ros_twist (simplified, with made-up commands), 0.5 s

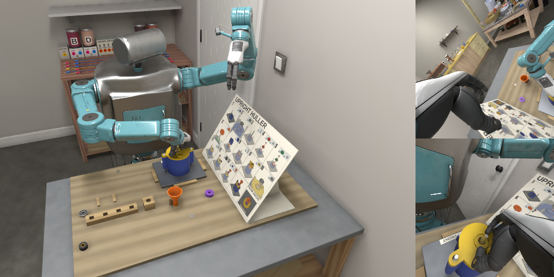R 423 78 119, -22 -13 -97, -49 87 0, 21, tips 17 21 107, 17 70 109, 6 45 63. L 520 262 449, 0 1 -100, -86 50 0, 68, tips 15 -5 124, 23 -88 126, 7 -88 125. Base. Camera 1429 -210 881, -77 32 -55, 38 93 1

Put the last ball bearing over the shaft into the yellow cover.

right_twist: {linear: {x: 0.000, y: 0.000, z: 0.000}, angular: {x: 0.00, y: 0.00, z: 0.00}}
right_gripper: {position: 0.031}
right_thumb: {thumb_x: -0.002, thumb_y: -0.010, thumb_z: 0.000}
right_index: {index_x: -0.002, index_y: 0.014, index_z: -0.002}
right_middle: {middle_x: 0.000, middle_y: -0.002, middle_z: 0.016}
left_twist: {linear: {x: 0.000, y: 0.000, z: 0.000}, angular: {x: 0.00, y: 0.00, z: 0.00}}
left_gripper: {position: 0.068}
left_thumb: {thumb_x: 0.000, thumb_y: 0.000, thumb_z: 0.000}
left_index: {index_x: 0.000, index_y: 0.000, index_z: 0.000}
left_middle: {middle_x: 0.000, middle_y: 0.000, middle_z: 0.000}
cmd_vel: {linear: {x: 0.000, y: 0.000}, angular: {z: 0.000}}
